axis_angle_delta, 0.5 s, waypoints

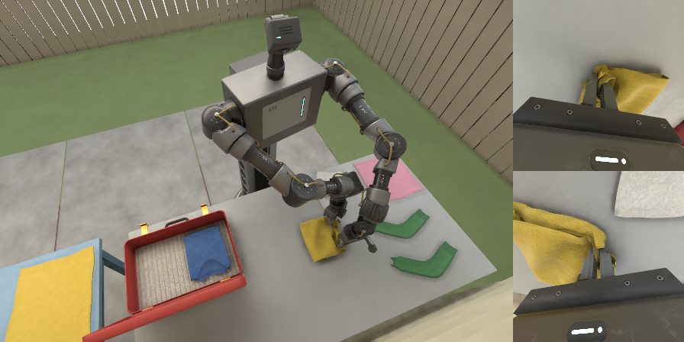R 465 65 22, 20 -15 -97, -18 96 -19, 7. L 574 39 23, -4 -23 -97, -19 -95 23, 8. Base. Camera 718 -455 1146, -50 27 -82, 51 86 -3

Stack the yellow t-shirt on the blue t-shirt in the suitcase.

right position: -0.3 -1.5 3.2; rotation: 0.60 0.01 0.80 7.5; gripper: 0.4
left position: 0.1 -0.4 3.1; rotation: 0.94 0.08 0.34 2.9; gripper: 0.8
base: 0.0 0.0 0.0
